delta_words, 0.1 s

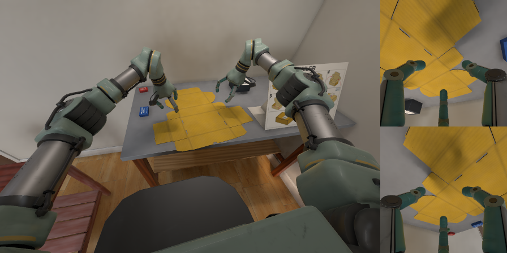R 199 400 620, -28 96 7, -83 -20 -52, 81, tips 0 -48 147, 42 24 146, -42 24 146. L -98 399 525, 18 96 22, -98 20 -6, 81, tips 0 49 147, 42 -24 147, -42 -24 147. Base. Camera 505, 0 73 68, 100 0 0

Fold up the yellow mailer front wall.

R down 5 open 1i500500500m500500500 L down 4 open 1t500500500i500500500m500500500 B500500500
